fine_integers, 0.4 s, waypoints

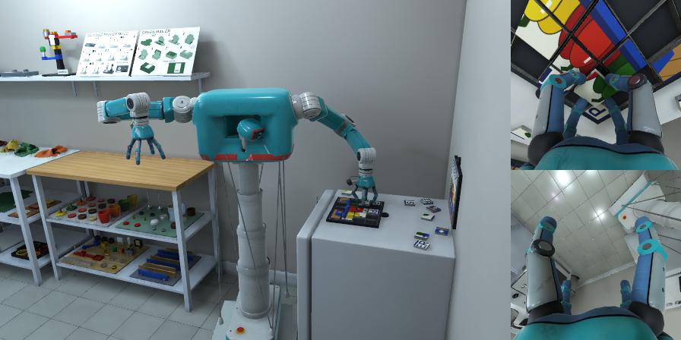R 335 -349 334, 0 0 -100, 0 100 0, 126, tips 0 -73 123, 72 0 123, 0 72 123, -72 0 123. L 49 532 38, 2 0 -100, -24 -97 0, 40, tips 0 26 123, 27 0 123, 0 -27 123, -26 0 123. Base. Camera 1764 307 756, -94 -15 -31, -14 99 -4
33458,-34936,33395,1,-31407,-9,12610,0,-7257,12321,7240,0,12327,0,7239,12327,-7240,0,12327,4925,53161,3809,31187,-3726,254,4002,0,2639,12252,2719,0,12267,0,-2703,12264,-2617,0,12264,0,0,0

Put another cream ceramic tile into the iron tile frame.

33447,-34938,33393,1,-31408,-9,12610,0,-7253,12323,7235,0,12329,0,7235,12329,-7235,0,12329,4325,52948,2991,31205,-3869,126,2514,0,1696,11906,1202,0,11702,0,-1130,11714,-1006,0,11629,-3,1,-2
